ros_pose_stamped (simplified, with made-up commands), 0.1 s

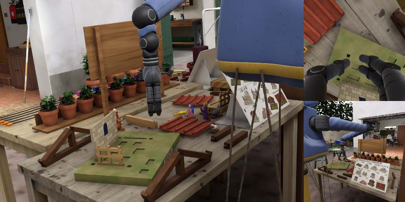R 565 -21 161, -2 5 -100, -69 72 5, 21, tips 0 -22 176, 15 21 177, -15 21 178. Base. Camera -316 941 554, 65 -71 -26, -75 -66 -9
pose: {position: {x: 0.5648, y: -0.0207, z: 0.1607}, orientation: {x: 0.375, y: -0.927, z: -0.026, w: 0.001}}
gripper: {position: 0.0207}
thumb: {thumb_x: 0.0000, thumb_y: -0.0220, thumb_z: 0.1760}
index: {index_x: 0.0152, index_y: 0.0211, index_z: 0.1775}
middle: {middle_x: -0.0152, middle_y: 0.0213, middle_z: 0.1778}
base: {forward: 0.0000, left: 0.0000, turn_left: 0.000}

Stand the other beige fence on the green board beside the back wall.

pose: {position: {x: 0.5658, y: -0.0890, z: 0.1584}, orientation: {x: 0.427, y: -0.904, z: -0.025, w: 0.007}}
gripper: {position: 0.0211}
thumb: {thumb_x: 0.0000, thumb_y: -0.0229, thumb_z: 0.1760}
index: {index_x: 0.0152, index_y: 0.0212, index_z: 0.1774}
middle: {middle_x: -0.0152, middle_y: 0.0217, middle_z: 0.1777}
base: {forward: 0.0000, left: -0.0001, turn_left: -0.001}
